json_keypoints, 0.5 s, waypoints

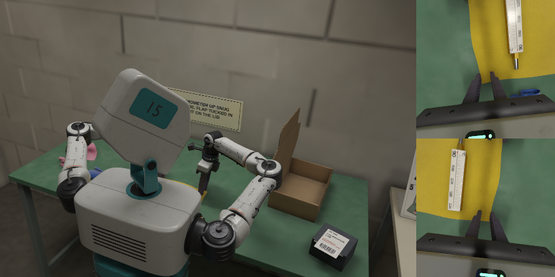R 506 -13 15, 0 14 -99, 100 -3 0, 25. L 513 195 14, 0 -8 -100, -100 3 0, 27. Camera -617 -439 901, 83 31 -47, 37 -93 5
{"right": {"points": [506.2, -29.3, 134.0, 484.2, -12.1, 15.2, 528.7, -13.5, 15.1]}, "left": {"points": [513.4, 205.6, 133.8, 489.9, 196.2, 14.2, 536.6, 194.6, 14.3]}}

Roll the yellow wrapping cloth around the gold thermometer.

{"right": {"points": [506.6, -29.5, 132.5, 484.5, -12.3, 13.7, 529.0, -13.7, 13.6]}, "left": {"points": [513.5, 205.7, 131.8, 491.6, 196.1, 12.2, 535.4, 194.7, 12.3]}}
